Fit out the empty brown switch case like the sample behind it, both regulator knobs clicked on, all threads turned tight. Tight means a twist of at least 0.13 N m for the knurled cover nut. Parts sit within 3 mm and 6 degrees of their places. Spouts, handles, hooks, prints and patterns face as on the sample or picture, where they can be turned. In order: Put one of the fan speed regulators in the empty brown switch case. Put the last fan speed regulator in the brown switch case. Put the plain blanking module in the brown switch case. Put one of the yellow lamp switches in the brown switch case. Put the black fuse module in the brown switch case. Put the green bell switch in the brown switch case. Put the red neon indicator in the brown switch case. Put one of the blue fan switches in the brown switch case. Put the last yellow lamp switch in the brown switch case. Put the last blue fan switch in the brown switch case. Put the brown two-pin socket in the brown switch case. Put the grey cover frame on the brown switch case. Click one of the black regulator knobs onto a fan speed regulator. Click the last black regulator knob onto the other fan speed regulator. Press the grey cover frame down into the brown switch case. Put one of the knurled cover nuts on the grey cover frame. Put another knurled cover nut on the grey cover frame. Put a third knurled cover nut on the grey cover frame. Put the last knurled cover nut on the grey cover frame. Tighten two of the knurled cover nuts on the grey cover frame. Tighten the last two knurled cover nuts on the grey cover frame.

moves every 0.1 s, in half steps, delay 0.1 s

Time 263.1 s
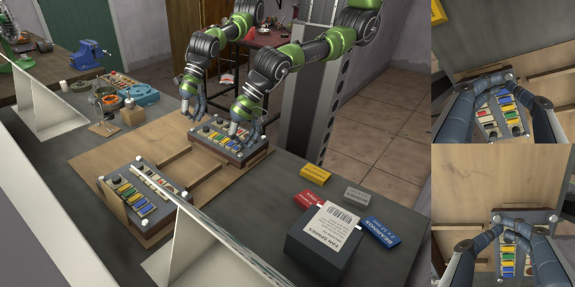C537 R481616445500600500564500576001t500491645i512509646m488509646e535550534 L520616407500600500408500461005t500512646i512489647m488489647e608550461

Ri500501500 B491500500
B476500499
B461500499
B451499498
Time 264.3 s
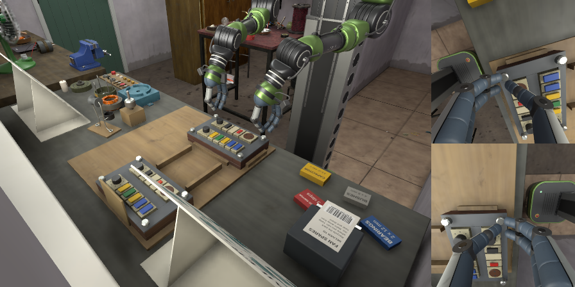C537 R500617466500600500565500576004t500489645i512510647m488510647e555550554 L538617427500600500408500461005t500511646i512490647m488489647e627550481

hold
hold
hold
hold
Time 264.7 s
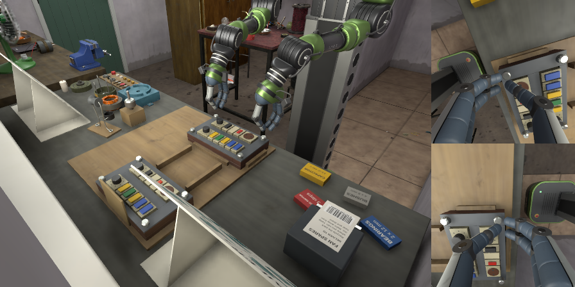C537 R502615467500600500565500576004t500489645i512510647m488510647e556550555 L540616428500600500408500461005t500511646i512490647m488489647e628550482

hold
hold
R501498503
hold
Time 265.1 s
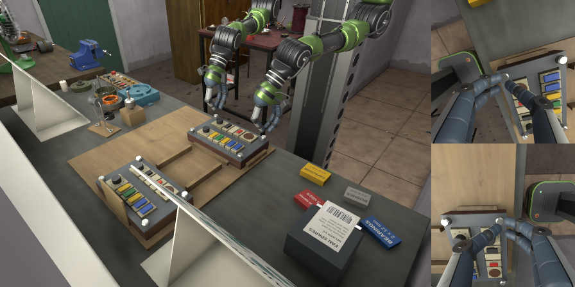C537 R500616466500600500565500576004t500489645i512510647m488510647e555550554 L539616427500600500408500461005t500511646i512490647m488489647e628550481

R503500502 L503500504
R498510495 L498510499
R494522490 L493522496
R492528486 L491528495
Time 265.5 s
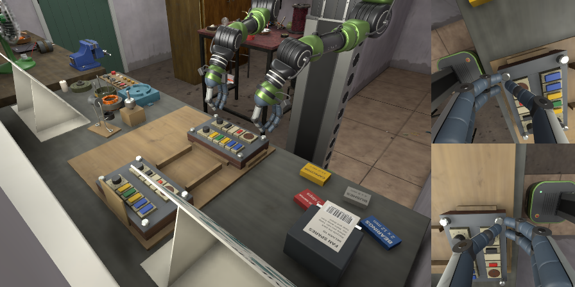C537 R501617466500600500565500576004t500489645i512510647m488510647e555550554 L539617428500600500408500461005t500511646i512490647m488489647e628550481

R494530490 L493530496
R497526494 L498526499
R500518500499514502500 L502518501500514500500
R503510504500548500500 L503508504500548500500
